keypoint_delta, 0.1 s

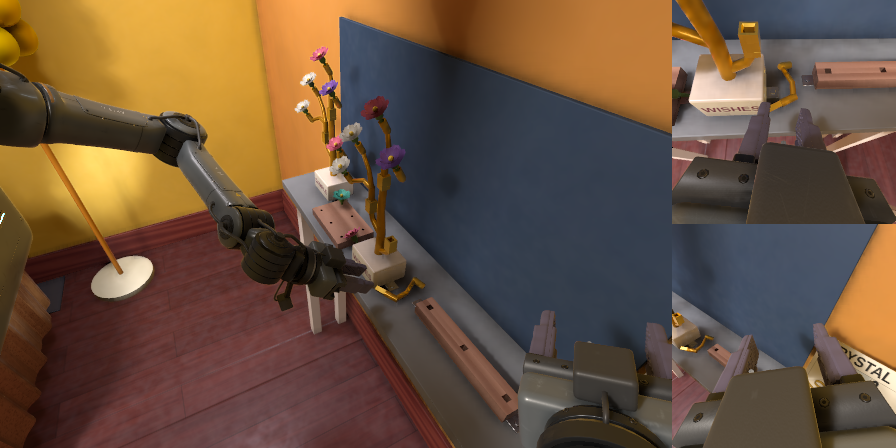R 224 282 179, 54 26 80, 83 -34 -44, 65. L 37 532 475, 77 58 28, 27 11 -96, 32. Base. Camera 616, -2 64 77, 100 3 0

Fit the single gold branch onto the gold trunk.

R500500501 L528501486493506514480512510
